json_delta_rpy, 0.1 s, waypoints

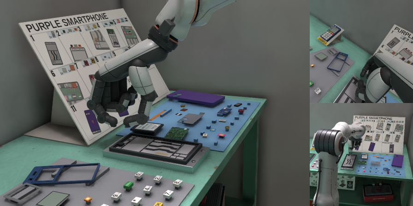R 705 50 816, -2 18 -98, 98 20 2, 2, tips 24 49 155, 26 84 156, 8 62 105, -14 57 94, -30 55 85. Base. Camera 281 654 1098, 47 -83 -30, -88 -47 -5

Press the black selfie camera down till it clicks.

{"arm": {"position": {"x": 0.0, "y": 0.0, "z": 0.3}, "rotation": {"roll": -0.8, "pitch": 0.1, "yaw": 0.0}, "thumb": {"thumb_x": -0.1, "thumb_y": 0.1, "thumb_z": 0.0}, "index": {"index_x": 0.1, "index_y": 0.0, "index_z": -0.1}, "middle": {"middle_x": 0.8, "middle_y": 0.0, "middle_z": 0.0}, "ring": {"ring_x": -0.2, "ring_y": 0.0, "ring_z": 0.3}, "little": {"little_x": 0.6, "little_y": 0.1, "little_z": -0.1}}, "base": {"forward": 0.0, "left": 0.5, "turn_left": 0.0}}
